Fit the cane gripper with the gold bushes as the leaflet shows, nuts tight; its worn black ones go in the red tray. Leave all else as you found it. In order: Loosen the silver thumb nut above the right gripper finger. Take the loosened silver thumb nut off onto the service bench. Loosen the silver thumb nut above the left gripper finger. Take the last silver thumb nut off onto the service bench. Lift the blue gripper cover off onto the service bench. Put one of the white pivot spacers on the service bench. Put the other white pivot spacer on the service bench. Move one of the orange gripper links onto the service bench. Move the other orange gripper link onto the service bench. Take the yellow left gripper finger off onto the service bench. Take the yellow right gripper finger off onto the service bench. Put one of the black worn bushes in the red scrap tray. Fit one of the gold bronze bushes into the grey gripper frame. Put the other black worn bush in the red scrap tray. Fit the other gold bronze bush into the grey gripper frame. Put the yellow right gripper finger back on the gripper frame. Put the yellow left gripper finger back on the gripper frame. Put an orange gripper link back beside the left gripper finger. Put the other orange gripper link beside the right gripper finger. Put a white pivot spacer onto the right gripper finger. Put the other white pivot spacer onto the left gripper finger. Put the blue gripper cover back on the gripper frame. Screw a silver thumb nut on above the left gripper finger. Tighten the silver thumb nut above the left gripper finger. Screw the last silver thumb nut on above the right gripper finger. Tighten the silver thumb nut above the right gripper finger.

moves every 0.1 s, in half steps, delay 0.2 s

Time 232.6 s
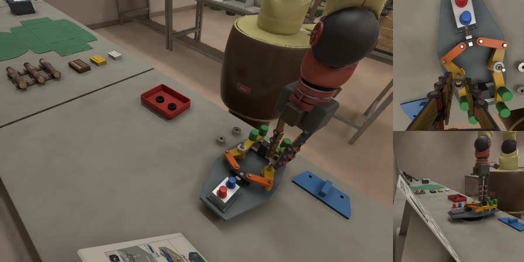C544 R556593330500600500442500582022e567439390

R499528504
R499520504
R499510504
R502504502
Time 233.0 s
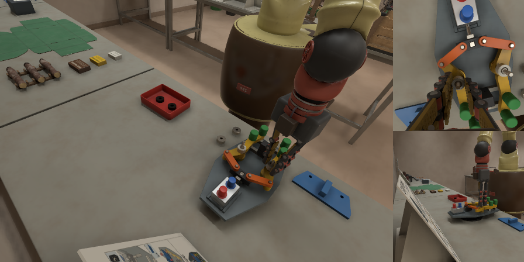C544 R556600330500600500442500582022e566443387

hold
R500500502
hold
R500500502500500500514
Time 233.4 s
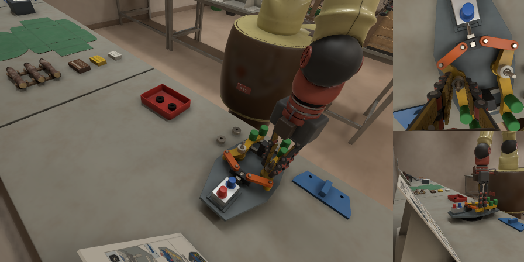C544 R556601330500600500442500582022e566444386

hold
hold
hold
hold
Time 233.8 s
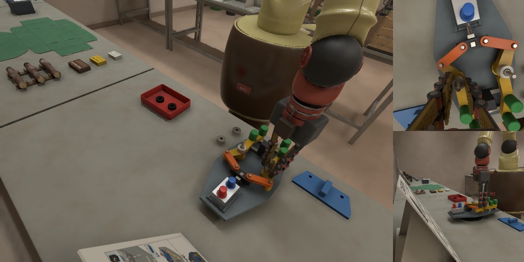C544 R556601330500600500442500582022e566444386

hold
hold
hold
hold
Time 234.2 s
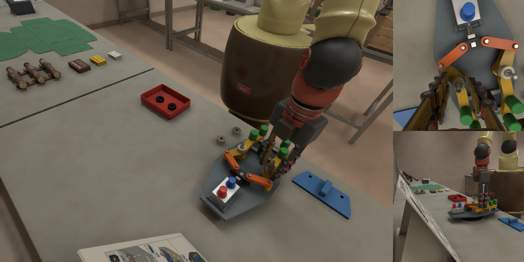C544 R556602330500600500442500582036e566444385

hold
R500486502
R499470504
R499450504
R504440503
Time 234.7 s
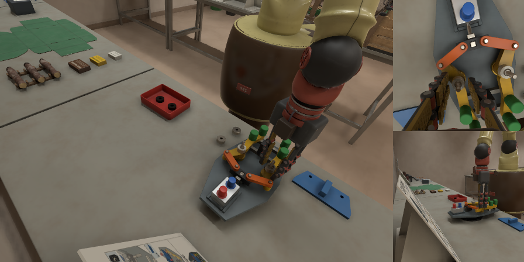C544 R556601330500600500442500582036e566444386

R514448500500498500500
R529466499500496500494
R552490494500494500500
R572508492500490500500
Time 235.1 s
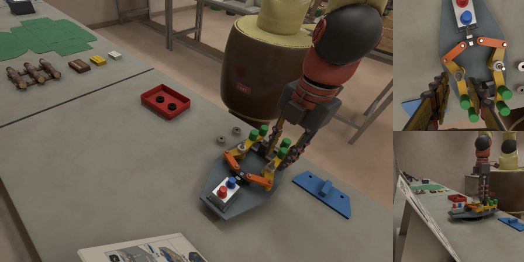C544 R558590330500600500442500581036e568437392

R584524493500488498504
R586532492500488498500
R584538492500488498500
R584542492498488498500
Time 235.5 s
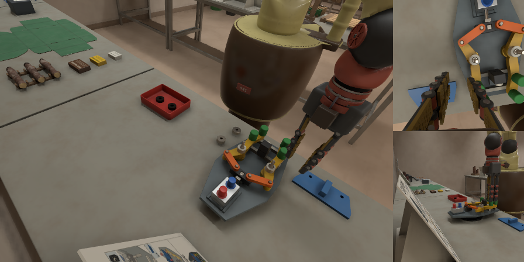C544 R572592328499600500436500577031e576438390

R580546495498488498500
R574544496498490498500
R555538497498492498500
R535528498
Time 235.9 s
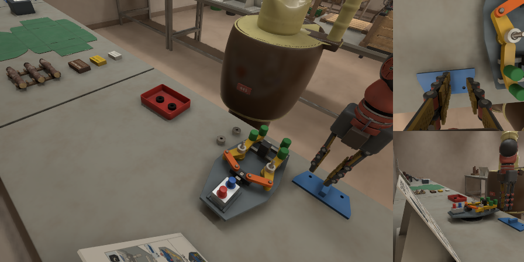C544 R590601326500600501430499571030e585445383

R516514501498498500500
hold
hold
hold
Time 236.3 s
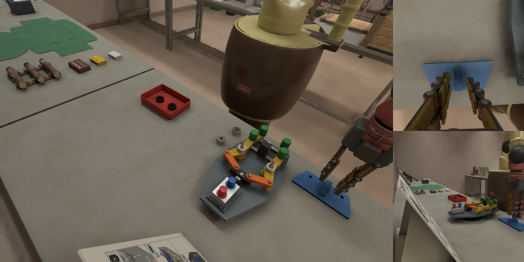C544 R599608325499600500427499568030e591450380

R498512502
R498528502
R499530504
R500520502
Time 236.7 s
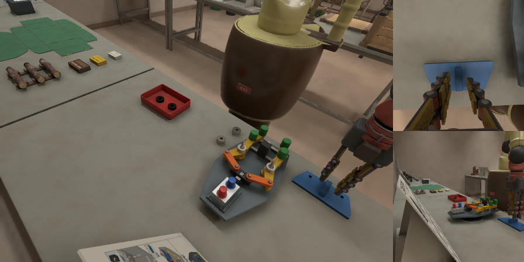C544 R599609325500600500427500568030e591451379

R500512502
R499508504
hold
hold
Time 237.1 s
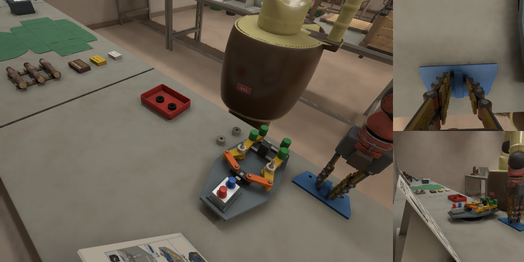C544 R599615325500600500427500568030e591455377

R500496502500500500477
hold
hold
hold
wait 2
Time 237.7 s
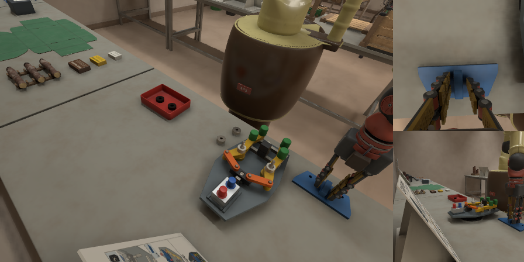C544 R599616325500600500427500568030e591456376

hold
hold
hold
hold
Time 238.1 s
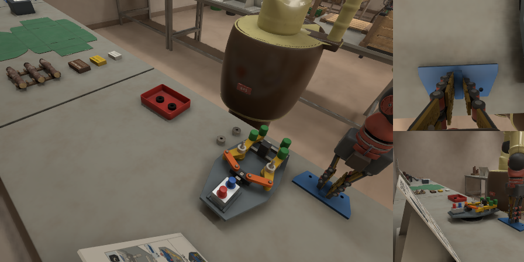C544 R599616325500600500427500568016e591456376

hold
hold
R500492502
R500482502
R495450503
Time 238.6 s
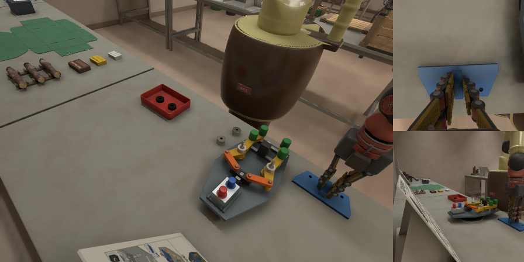C544 R599616325500600500427500568016e591456376

R489420504
R477400506
R462396510
R442406511
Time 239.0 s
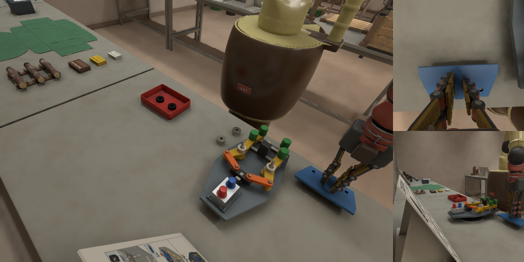C544 R598607325500600499427500568016e590449381

R423422514
R406440517
R397458520
R393478523
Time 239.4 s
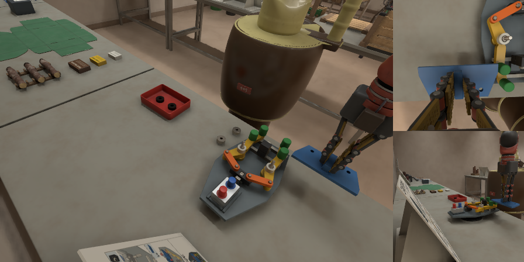C544 R586588327500600499427501568016e582436392

R391490523
R391504523
R395514521
R418522517
